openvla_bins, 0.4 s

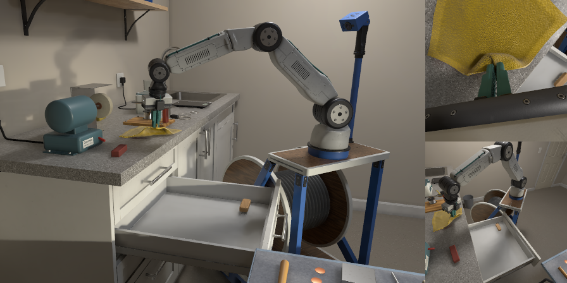R -232 -72 1455, -12 90 43, 87 -11 48, 4. Camera 657, 2 -97 -26

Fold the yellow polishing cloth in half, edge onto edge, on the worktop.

113 110 165 78 134 102 0
